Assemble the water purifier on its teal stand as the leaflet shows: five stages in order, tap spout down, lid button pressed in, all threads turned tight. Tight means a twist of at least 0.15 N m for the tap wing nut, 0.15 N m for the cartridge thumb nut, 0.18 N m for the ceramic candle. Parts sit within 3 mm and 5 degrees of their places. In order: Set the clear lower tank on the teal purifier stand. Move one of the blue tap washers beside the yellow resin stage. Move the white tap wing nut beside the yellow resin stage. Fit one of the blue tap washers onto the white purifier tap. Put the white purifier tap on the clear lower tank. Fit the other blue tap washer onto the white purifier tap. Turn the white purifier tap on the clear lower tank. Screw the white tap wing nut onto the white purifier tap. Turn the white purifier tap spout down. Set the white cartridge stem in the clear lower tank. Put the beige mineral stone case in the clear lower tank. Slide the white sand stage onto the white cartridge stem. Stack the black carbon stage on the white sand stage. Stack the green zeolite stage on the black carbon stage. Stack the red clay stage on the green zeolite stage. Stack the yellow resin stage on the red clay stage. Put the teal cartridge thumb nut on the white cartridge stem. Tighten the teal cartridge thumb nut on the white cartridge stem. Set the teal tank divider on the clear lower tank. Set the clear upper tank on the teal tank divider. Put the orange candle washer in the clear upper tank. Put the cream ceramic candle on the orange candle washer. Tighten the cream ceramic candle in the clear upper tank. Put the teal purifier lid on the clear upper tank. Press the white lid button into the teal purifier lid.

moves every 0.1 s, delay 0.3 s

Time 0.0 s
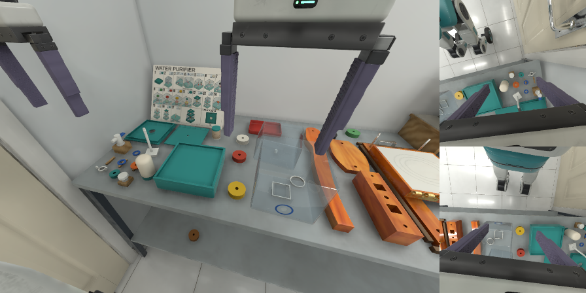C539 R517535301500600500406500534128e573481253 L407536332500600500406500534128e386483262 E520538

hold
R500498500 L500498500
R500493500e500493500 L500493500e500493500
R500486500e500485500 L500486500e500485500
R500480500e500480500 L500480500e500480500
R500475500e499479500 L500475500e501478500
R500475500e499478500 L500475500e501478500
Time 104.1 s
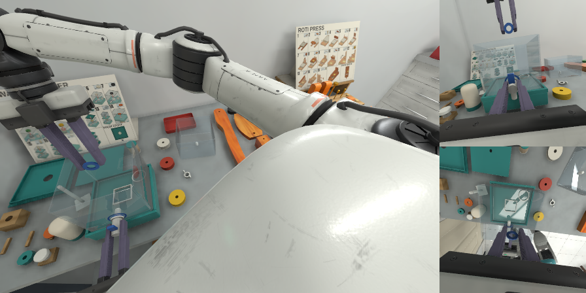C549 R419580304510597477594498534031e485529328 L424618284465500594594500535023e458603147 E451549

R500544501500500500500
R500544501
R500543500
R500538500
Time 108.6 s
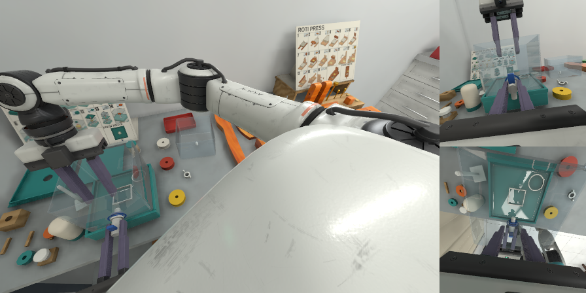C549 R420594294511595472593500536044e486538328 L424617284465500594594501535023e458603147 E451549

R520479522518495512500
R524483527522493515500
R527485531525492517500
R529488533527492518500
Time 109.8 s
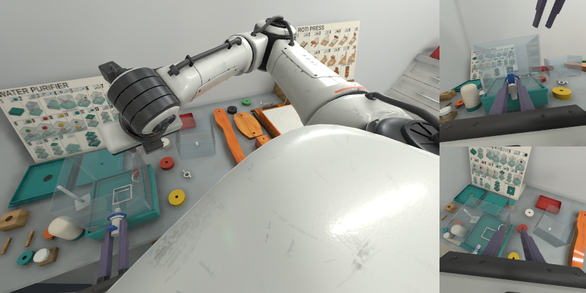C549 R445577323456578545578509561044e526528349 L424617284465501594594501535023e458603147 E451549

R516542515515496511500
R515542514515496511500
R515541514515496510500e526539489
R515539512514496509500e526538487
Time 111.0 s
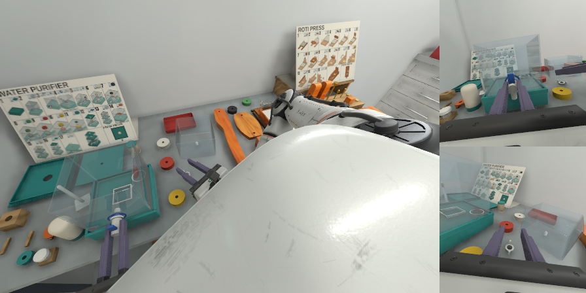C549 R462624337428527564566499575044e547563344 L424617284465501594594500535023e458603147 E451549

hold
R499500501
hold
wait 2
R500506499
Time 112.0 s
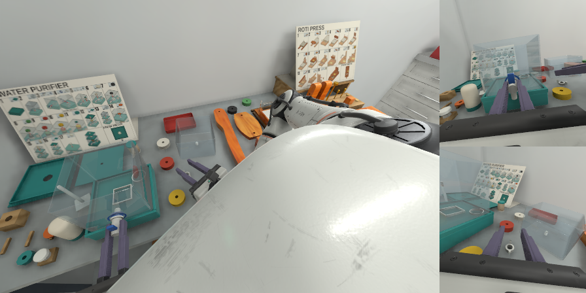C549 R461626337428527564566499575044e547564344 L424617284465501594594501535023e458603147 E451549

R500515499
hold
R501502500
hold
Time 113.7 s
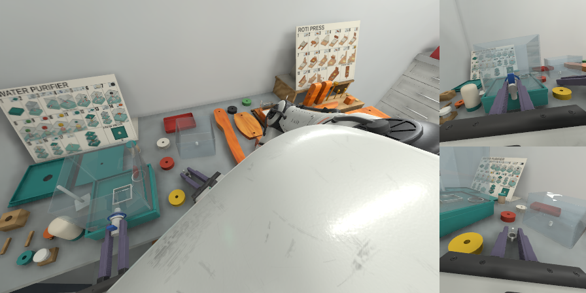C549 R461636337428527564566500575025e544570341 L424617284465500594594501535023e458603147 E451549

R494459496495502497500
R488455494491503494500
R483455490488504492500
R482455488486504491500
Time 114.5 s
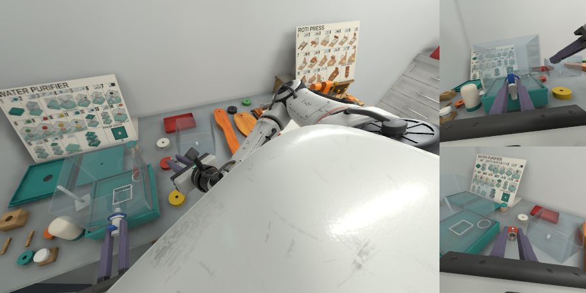C549 R454608333436548561571505570025e545557347 L424617284465500594594501535023e458603147 E451549

R483456486485505489500e465466499
R481459484483505488500e463471495
R478464480480505487500e461474490
R474476475476507484500e458474486 Le502499500
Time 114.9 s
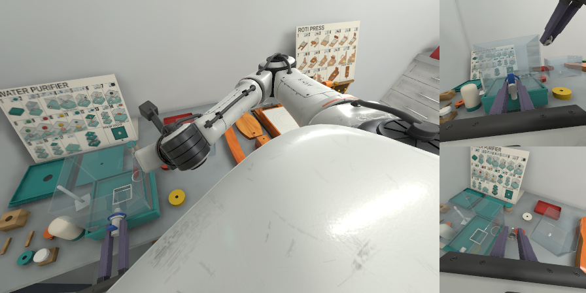C549 R447588327449569551576509564025e530541350 L424617284465500594594500535023e458603147 E451549

R471490472473508482500e455475481
R469503470472507482500e457489479
R469511472473507483500e457501476
R472514475476507485500 Le500500500
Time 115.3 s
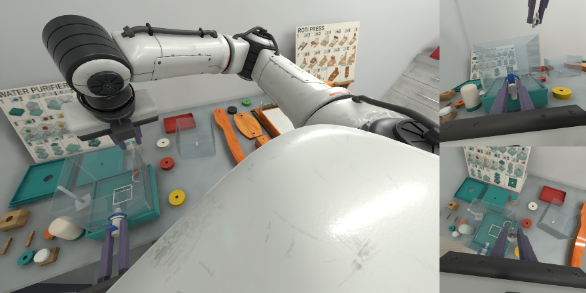C549 R437573319470590531584509554025e513529346 L424618284465501594594501535023e458603147 E451549

R476515479480507487500
R482521484484506490500
R486529488488504492500
R492537494493502496500
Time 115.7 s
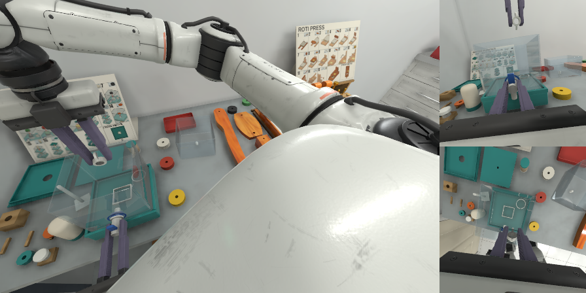C549 R424575306498600494591504542025e494527335 L424617284465501594594500535023e459603147 E451549

R497543498498501499500
R500545501
R500544501
R500544501
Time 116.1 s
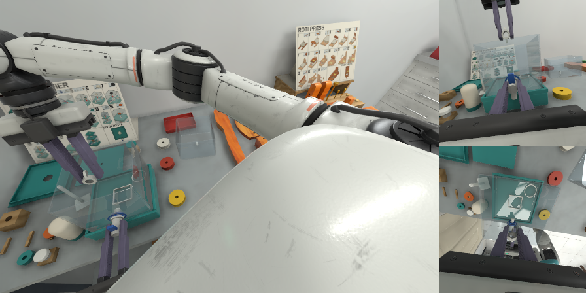C549 R418587300510596475593500536025e485535327 L424617284465501594594500535023e459603147 E451549

R500543500
R500539500e501516497
R500532500e500511497
R500518501
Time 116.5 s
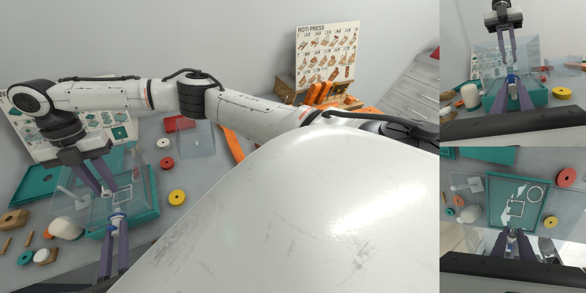C549 R418606300510596474593500536025e485545327 L424617284465501594594501535023e459603147 E451549

R500506500
hold
hold
R502499497
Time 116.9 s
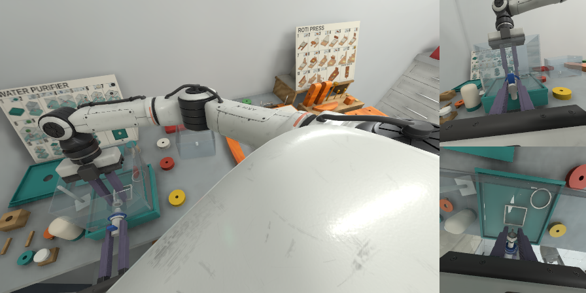C549 R418620300510596475593500536025e486551325 L424618284465500594594500535023e459603147 E451549

R504498493
R504499492
R503500492499500499500
R502500493
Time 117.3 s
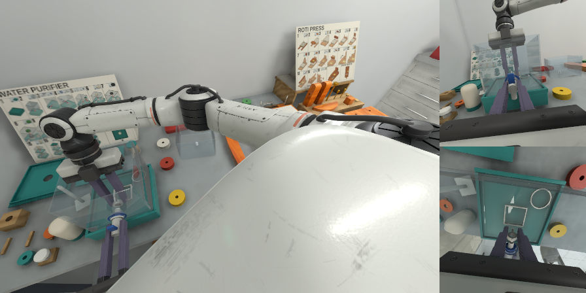C549 R418620300510596475593500536025e486551326 L424618284465500594594501535023e459603147 E451549

R502500494
hold
R501500499
hold
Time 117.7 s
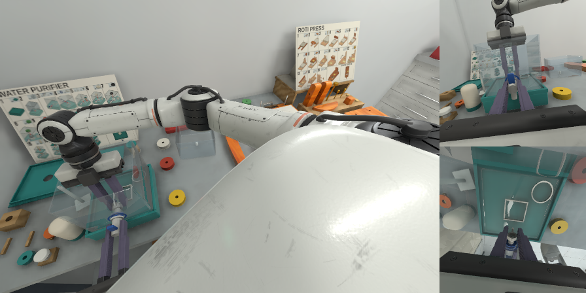C549 R419620297510596474594500535025e487551326 L424618284465500594594501535023e459603147 E451549

hold
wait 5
R500500498499500503500
R501500496499500505500
R502500496498500505500
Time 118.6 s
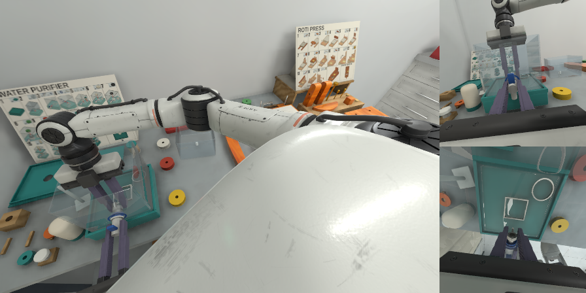C549 R420620296510596474593500536025e487552326 L424618284465500594594501535023e459603147 E451549

R501500496498500505500
R501500496
R501500497
R501500497
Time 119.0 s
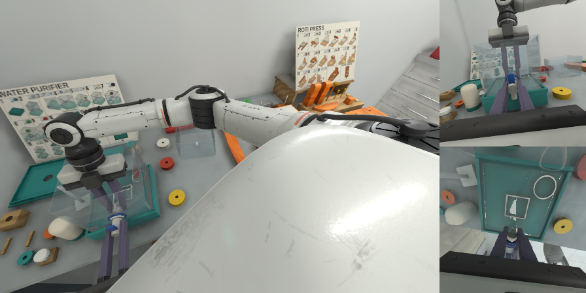C549 R420620294504596472593507535025e490553329 L424618284465500594594501535023e459603147 E451549

hold
hold
hold
L499500501498500505500
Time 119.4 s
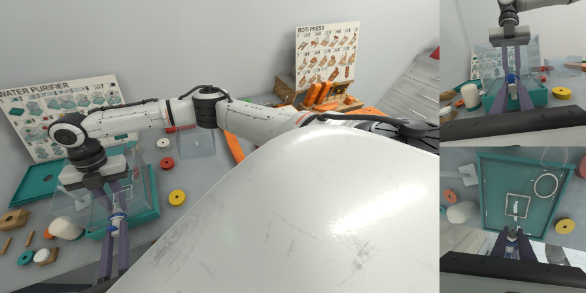C549 R420620294502596472593508535025e492554330 L424618283465500594594500535023e458603147 E451549

L499500501495500512500
L499500501493500517500
L499500501491499522500
L499500501489499528500
L499500501487500533500
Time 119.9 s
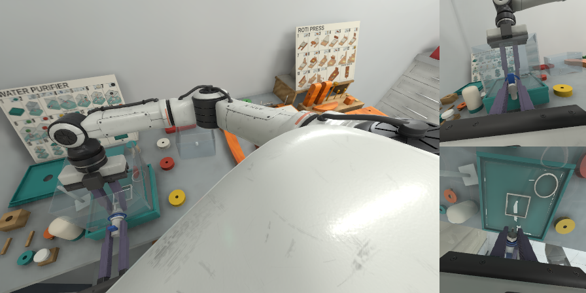C549 R420620293502596472593508535025e492554330 L424617283465501594593509535023e460603147 E451549

L498500501485500540500
R501500499 L499500501483499545500e509502503
L499500501482499547500e504501502
R500500500 L498500501482500546500e501501501
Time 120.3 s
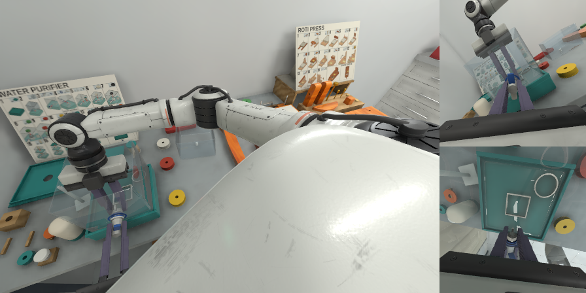C549 R420620293502596472593508535025e492554330 L424617283464501593581550530023e465603148 E451549

R500500500499500500500 L498500500484500541500e500500501
R500500500 L499500500487499534500e500500501
L499500500491499524500
L499500500494499516500
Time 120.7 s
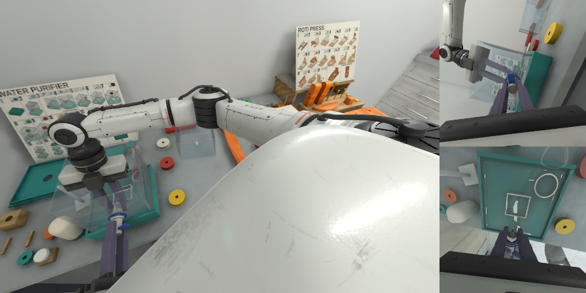C549 R420620294502596472593508536025e492554330 L424617284464501593529595510023e466603149 E451549

L499500500497499508500
hold
hold
L499500500500499500540
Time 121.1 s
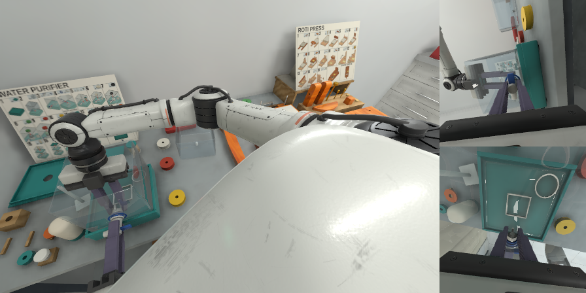C549 R420620294502596471593509536025e492554330 L424617284463500593490599496023e466603149 E451549

L499500500500499500540
L499500500500499500540
L499500500500499500540
L499500500500499500540
L501500500500500500540
L501500500500500500525
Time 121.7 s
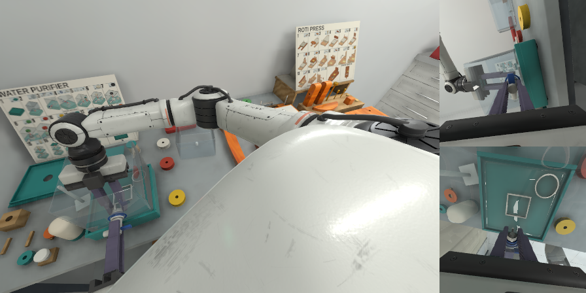C549 R420620294502596471593509536025e492554330 L424617284463500593488599495028e467603149 E451549

hold
hold
hold
L500500500501500497500
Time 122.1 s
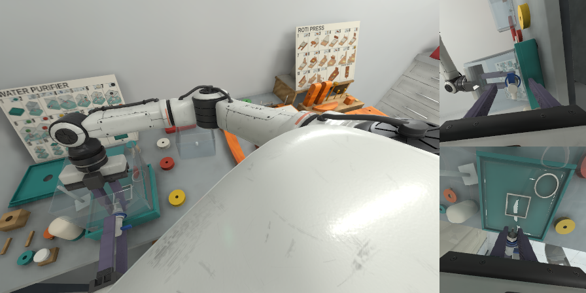C549 R420620294502596471593509536025e492554330 L424617284463500593488599495086e467603149 E451549

L500500500503500491500
L500500500507500483500
L500501500510500474500
L500501500513500465500e482499496
L501500500516500458500
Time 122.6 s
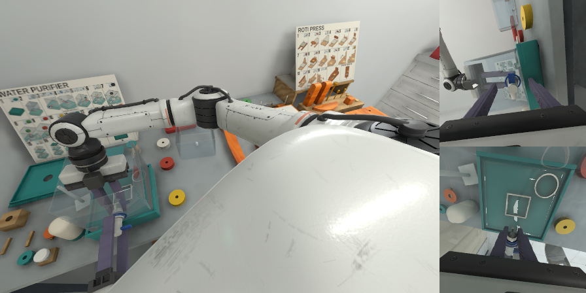C549 R420620294502596471593509536025e492554330 L424617284463501593494600497086e467603149 E451549

L500500500518500454500
L500501500519500452500
L500501500519500451500
L500500500519500451500
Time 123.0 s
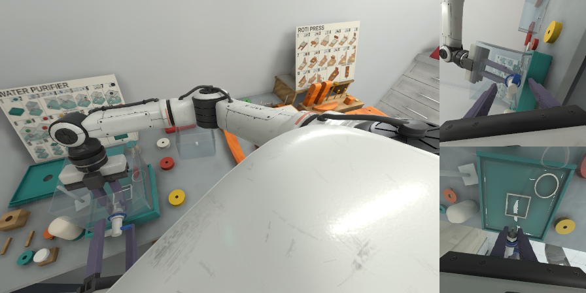C549 R420620294502596471593509536025e492554330 L424617284463501593543589516086e460603148 E451549

L501499500519500451500
L501500500519500451500
L500500501519500451500
L500500500519501451500
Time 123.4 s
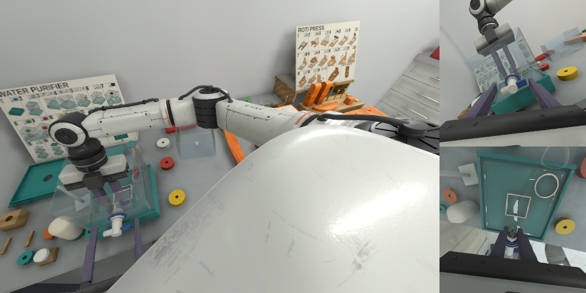C549 R420620294502596471593509536025e492554330 L424618284464501593586539533086e450602147 E451549

L500499500519500451500
L500500500518500452500
L501500500517500456487
L500500500515500462500
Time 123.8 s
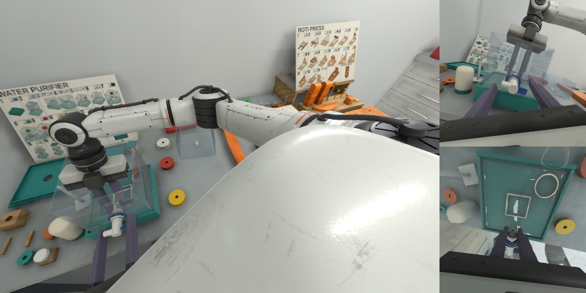C549 R420620294502596471593509536025e492554330 L424617284465500593586461533086e444600147 E451549

L500499500512500470470
L500500500508500479500
L500500500504500487460
L500500500502500495460
